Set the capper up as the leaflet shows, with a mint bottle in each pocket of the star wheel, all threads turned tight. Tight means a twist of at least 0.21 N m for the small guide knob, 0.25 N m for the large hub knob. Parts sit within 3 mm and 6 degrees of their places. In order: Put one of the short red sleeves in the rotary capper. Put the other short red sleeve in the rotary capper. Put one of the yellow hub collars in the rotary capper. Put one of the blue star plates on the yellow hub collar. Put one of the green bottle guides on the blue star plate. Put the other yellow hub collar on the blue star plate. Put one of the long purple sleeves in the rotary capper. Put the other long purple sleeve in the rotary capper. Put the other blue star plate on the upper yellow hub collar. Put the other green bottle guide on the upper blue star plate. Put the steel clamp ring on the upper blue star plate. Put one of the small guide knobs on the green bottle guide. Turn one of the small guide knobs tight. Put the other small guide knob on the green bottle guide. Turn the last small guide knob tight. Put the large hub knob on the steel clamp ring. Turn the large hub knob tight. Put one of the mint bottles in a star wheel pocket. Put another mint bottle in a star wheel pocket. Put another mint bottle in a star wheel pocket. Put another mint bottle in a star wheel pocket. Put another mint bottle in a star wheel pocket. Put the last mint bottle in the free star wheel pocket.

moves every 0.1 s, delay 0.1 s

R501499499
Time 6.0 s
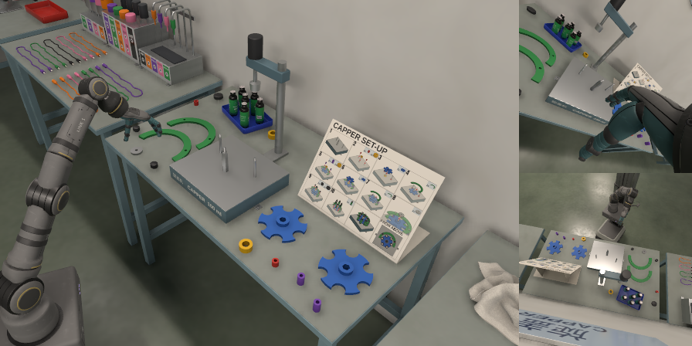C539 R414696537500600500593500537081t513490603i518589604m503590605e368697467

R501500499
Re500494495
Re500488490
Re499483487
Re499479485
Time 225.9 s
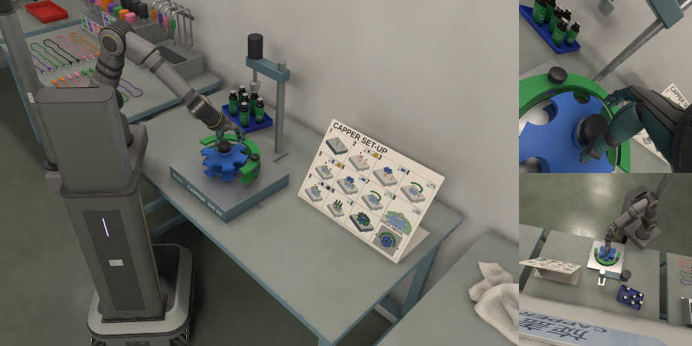C539 R479726569500600500583500556081t512488603i520584605m505583605e399631570

R499499500t500510502m500497500
R497499499t499517503i499495501m500494500
R496499499t499526503i499491501m500490500
R496499499t499526502i499490501m500490500
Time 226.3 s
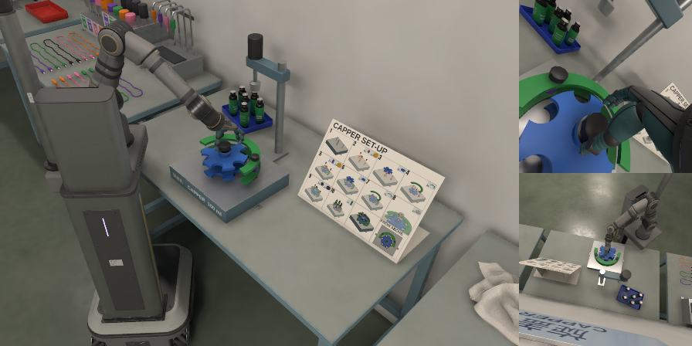C539 R478725569500600500583500556071t514496605i520580606m505579605e399631570

R497499500t500528501i499491501m500491500
R498499500t500523500m500496500
R499499501t500522499m500497499
R499499501t500518499m500499500
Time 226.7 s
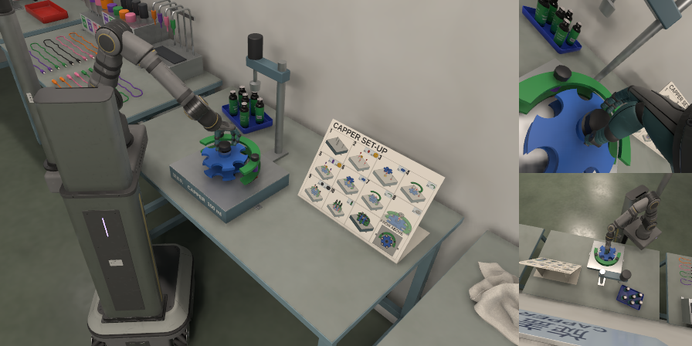C539 R476725568500600500583500556050t514506606i519569607m505569605e397631570

R499499500t500519499
R498499500t500516499m500501500
R498499500t500517499m501500500
R498498500t500513499m500501500
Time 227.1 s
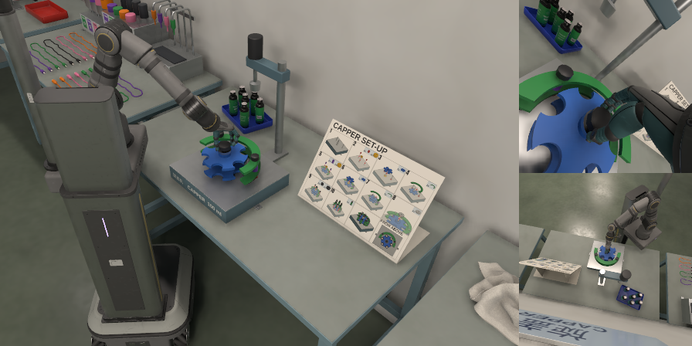C539 R475725567500600500583500556045t513511607i519569607m505569605e397631570

Rt501514499m500499500
Rt501516498i500498500m500498500
R501499501t501519495i500493498m500493499
Rt501519495
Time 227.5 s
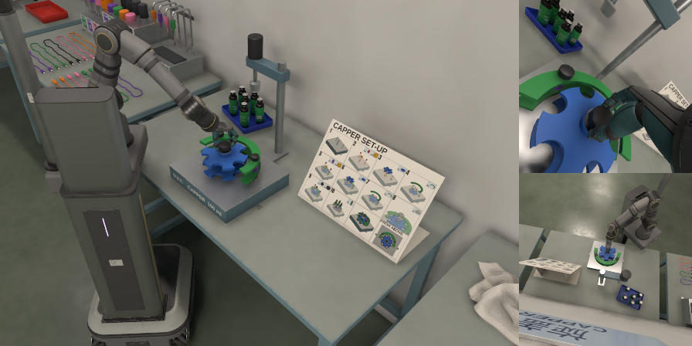C539 R474725567500600500583500556041t513514607i519569607m505568605e396630570

Rt502528490i500482495m499482496
Rt501524493i500483497m500482497
Rt500519495i500487498m500486498
Rt500516497i499491499m500489499
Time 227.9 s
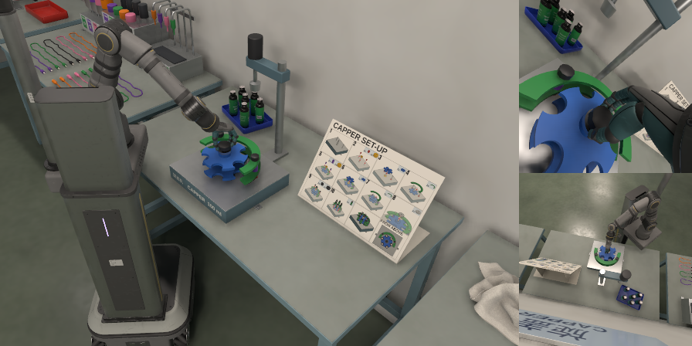C539 R475725567500600500583500556038t514514605i520564606m505564605e396630570

Rt500514498i499493499m500491499
Rt500512498i499494499m500492499
Rt500510498
Ri500495499m500493498
R499498501500512500500t500505500i500497500m500496500
R499499501500532500500t499504499i500498499m500498499
R499498501500544500500t500509499i499496499m499495499
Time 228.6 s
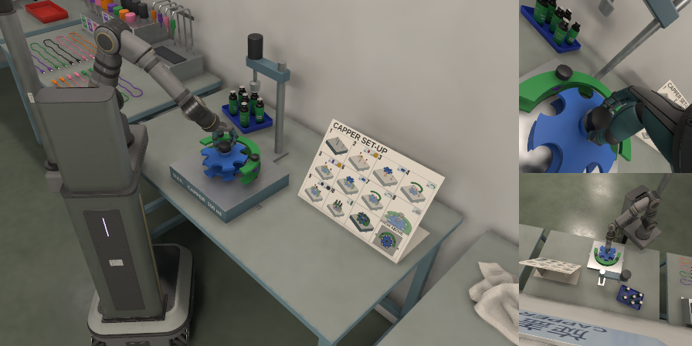C539 R475725567500600500586500551040t513511605i520564606m506564606e396630571

R499499500500542500500t501514498i499493499m499492498
R499499499500533500500t504519497i499491499m499489497
R499499499499526500500t505520496i498490498m499487496
R499500499499524501500t505519496i498490498
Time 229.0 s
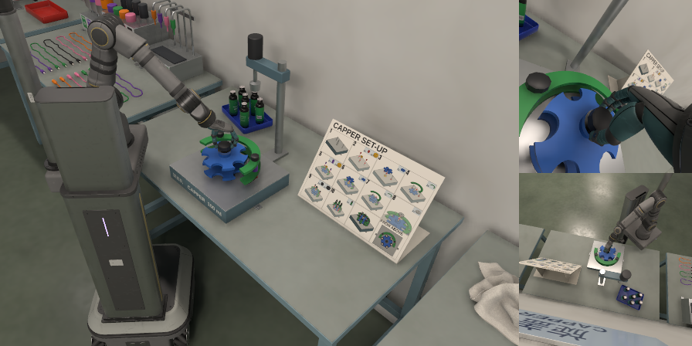C539 R475725567500600501600500509038t511513605i521563606m506565606e390628575

R499500500499524500500t505517497m499489497
R499500500500524500500t505515497i498491498
R499500500500524500500i498492498m499490497
R499500499500524500500t507514498
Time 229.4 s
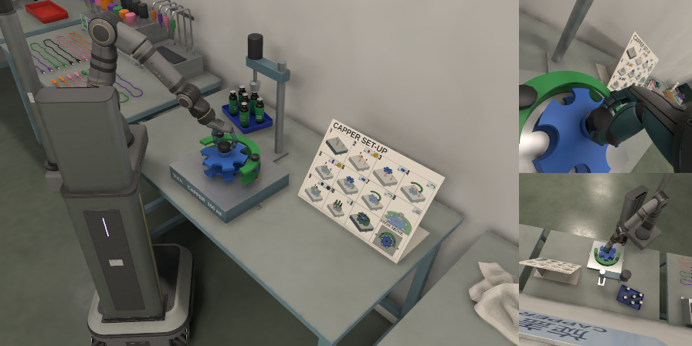C539 R475725567500600500598500483038t510514604i521563605m506566606e389628579

R499500498499525501500i498492499m499489497
R499499498499526501500t509515498i498491499m499487497
R499499498499525501500t509516497i498490498e504510540
R499499499499518500500t510517497i498490498
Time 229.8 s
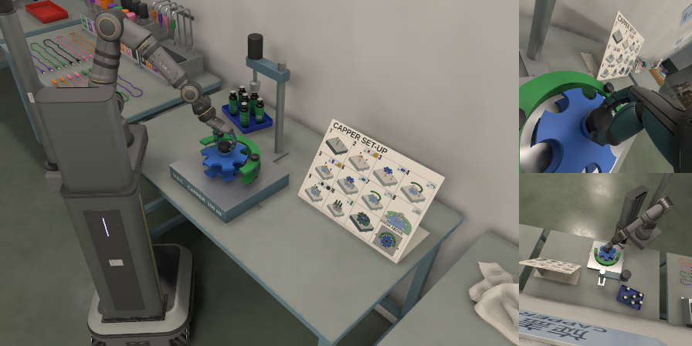C539 R475725567500600501590501457038t510514604i521564605m506566606e390629590

Rt510516497
Ri498491499
hold
R498499499499502501500
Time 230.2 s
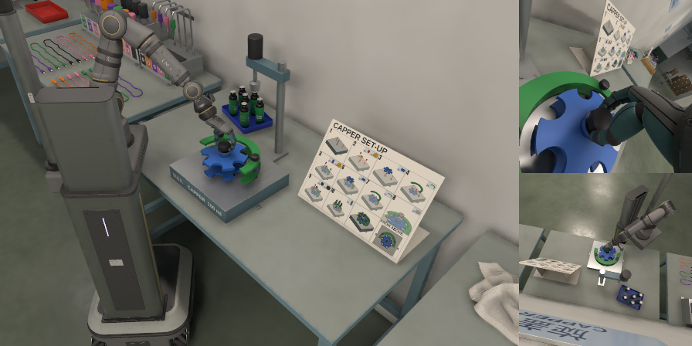C539 R475725567501600501585500448038t510513604i521563606m507566606e391631596

Rt510516497m498488497
Rt510515497i497492498m498490497
Rt510514498
R498500499500514501500t511518497i497490498m498487497
R498499498500536501500t511521496i498489498m499486496
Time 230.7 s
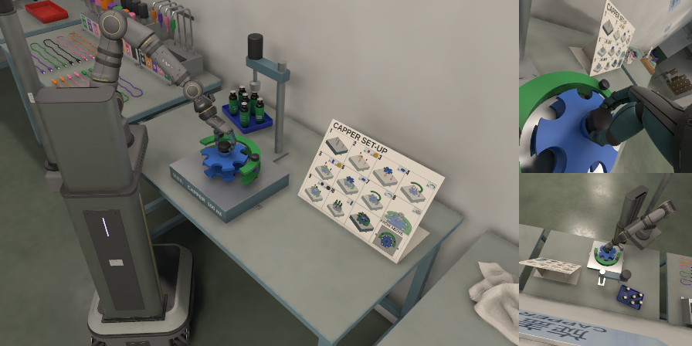C539 R475725567501600500585500447038t510513604i521563605m506566606e391631597

R498499499499544501500t511523495i498488498m499485496
R498499500499535501500
Rt511522495
Rt512521496i497490498m498486496
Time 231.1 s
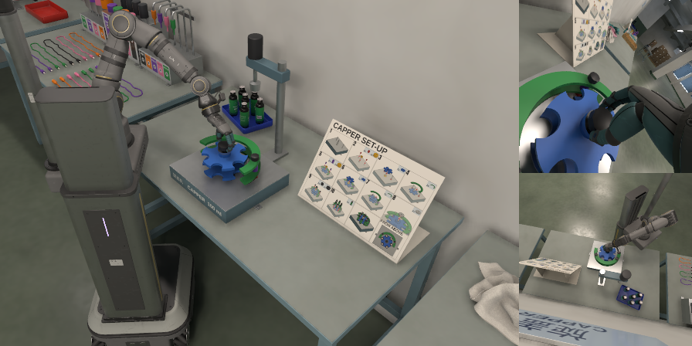C539 R475725567501600500561500421038t510513604i521562606m506566606e394638611

Rt512520496
Rt512518497m499487496
R497499499499506501500t511517497i496491498
R497499499499525501500m499488497
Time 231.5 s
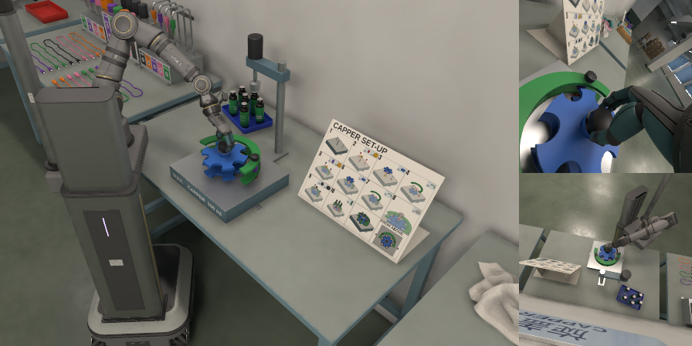C539 R475725567501600501557500418038t509513604i522562606m505565606e394639612

R497499499499543501500t511516497i496492498
R498500501500542501500t511517497i497491498m499490497
Rt512518497i498490498
Rt515519497m499489497
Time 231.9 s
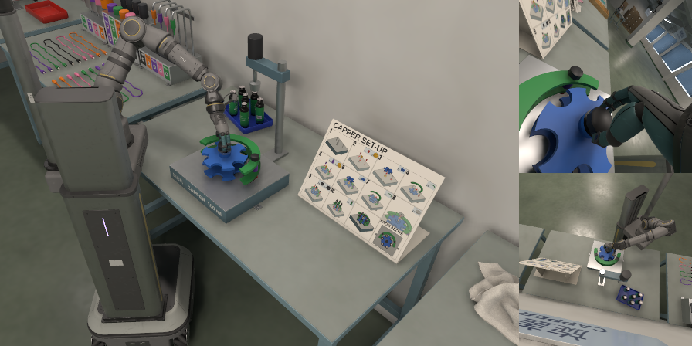C539 R475725567501600500528500404038t506513604i520563605m505564606e398646619

Rt512521495i498489497m499486496
R497500501t512523495i497488498
hold
Rt506512498i498494499m500492498
Rt499500500i500500499m500499500
Rt500499500i500501500m500501500
Rt500498500i500501500m500501500
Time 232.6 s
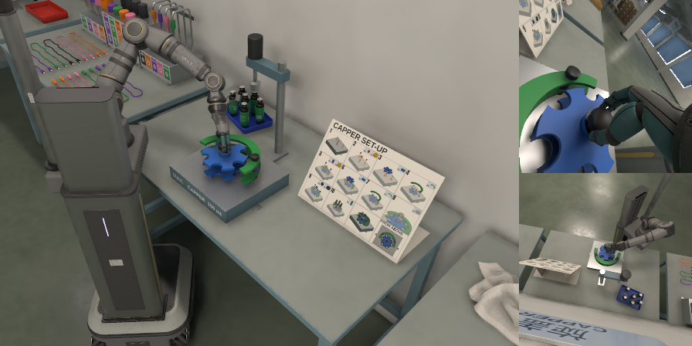C539 R475725567501600500520500402040t511512605i521564605m505567606e400648620

Rt501498500i500502500m500501500
Rt501497500i499502500m500502500
Rt501494500i499508500m500507500
Rt501495500i499508500m500505500
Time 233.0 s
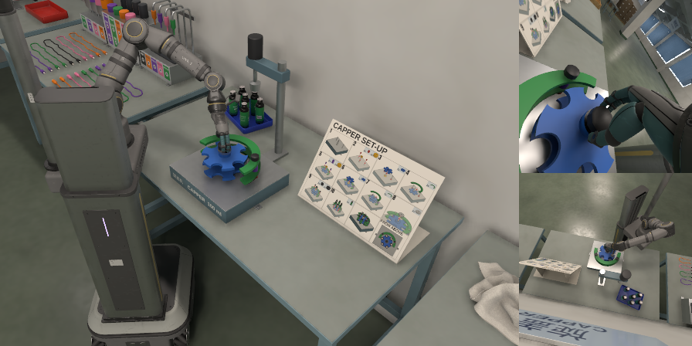C539 R475725567500600500519500402046t511510605i521568605m505569606e400648620

Ri499505500m500503499
Ri500501500
R500494501t501500500i500498500m500499500
R500484501500498500500
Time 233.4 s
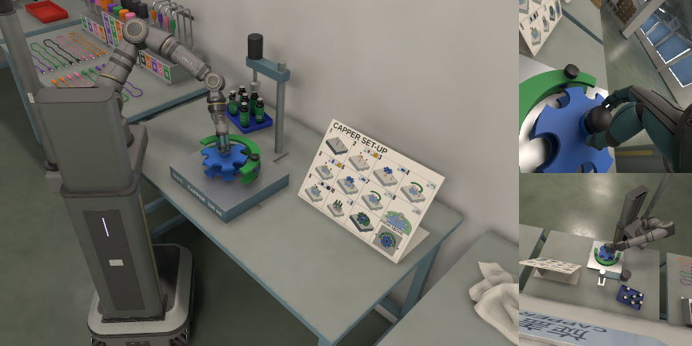C539 R475725567500600500518500402055t512506605i520574605m505573605e400648620

R500475508500494500500t500501500i500501500
R500469519499488500500t500506500i500499500m500497499
R499474536500483500500t500502500i500498500m500498500
R497486552500481500500t500505500m500497500
